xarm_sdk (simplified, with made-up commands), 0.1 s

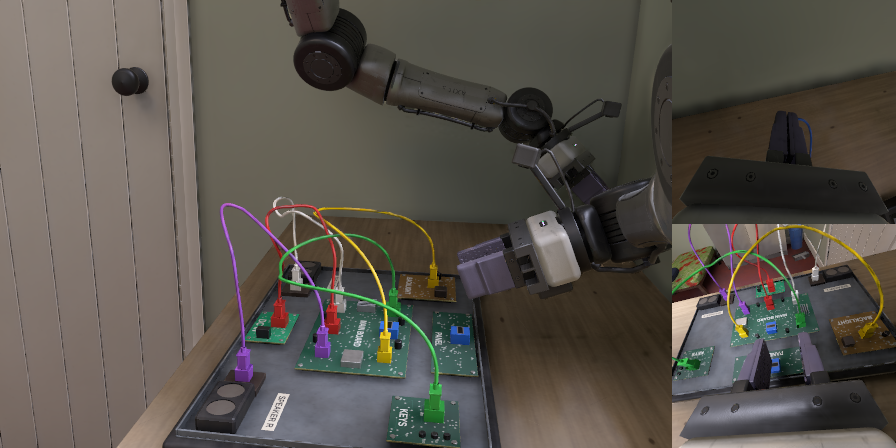R 90 -94 100, -54 74 -40, 81 59 0, 36. L 490 -44 110, 21 -70 -68, -96 -28 0, 1. Base. Camera -476 -478 344, 66 70 -27, 73 -68 1
right.set_servo_cartesian([90.3, -93.9, 100.3, -179.8, -66.7, 125.9])
right.set_gripper_position(324)
left.set_servo_cartesian([490.0, -43.9, 110.2, -179.7, -46.8, -73.7])
left.set_gripper_position(5)
base.move(0.0, 0.0, 0.0)

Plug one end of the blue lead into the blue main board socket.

right.set_servo_cartesian([91.4, -92.9, 100.4, -179.7, -66.7, 127.4])
left.set_servo_cartesian([476.0, -35.8, 161.3, -180.3, -47.1, -82.1])
left.set_gripper_position(0)
base.move(0.0, 0.1, 0.0)
